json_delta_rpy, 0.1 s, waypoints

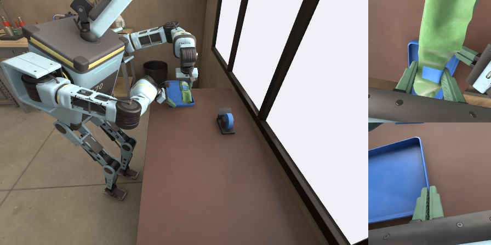R 447 154 25, 63 30 -72, 43 -90 1, 3. L 512 173 144, -8 23 -97, -94 -35 0, 42. Base. Camera 738 -664 634, -20 73 -65, 96 29 3

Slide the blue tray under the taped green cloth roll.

{"right": {"position": {"x": 25.7, "y": -64.4, "z": -0.9}, "rotation": {"roll": 0.1, "pitch": 0.0, "yaw": -2.6}, "grip": 0.00}, "left": {"position": {"x": -0.2, "y": -0.4, "z": 1.5}, "rotation": {"roll": -0.5, "pitch": -0.1, "yaw": 0.0}, "grip": 0.29}, "base": {"forward": -0.1, "left": 0.3, "turn_left": 0.0}}
